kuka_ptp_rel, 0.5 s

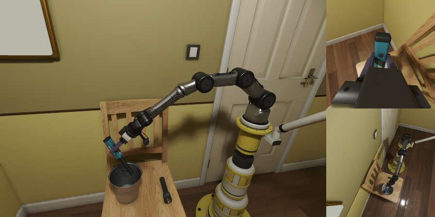R joints -2 54 31 42 -42 20 64, 729 -29 781, 61 -21 -77, -42 -91 -9, 34. Camera 648 648 1320, -20 -88 -44, -98 21 3

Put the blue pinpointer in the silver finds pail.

PTP_REL {A1 -0.03, A2 6.30, A3 3.48, A4 -7.22, A5 -5.35, A6 -1.81, A7 5.67}
GRIP(23.6)
